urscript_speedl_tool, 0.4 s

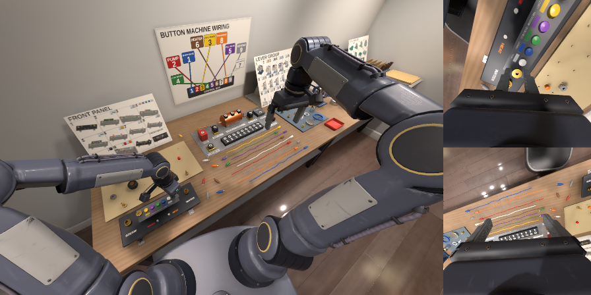R 222 348 423, 0 100 0, -95 0 -31, 110. L -212 620 270, 0 100 0, -82 0 57, 28. Base. Camera 704, 0 75 66, 100 0 0

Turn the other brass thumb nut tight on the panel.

speedl(in_tool([0.000, -0.001, 0.000, 0.00, 0.00, 0.00]), a=5) # right
rq_move(0) # right
speedl(in_tool([0.000, -0.001, 0.000, -0.01, -0.01, -2.03]), a=5) # left
rq_move(191) # left
set_base([0.000, 0.000, 0.000])
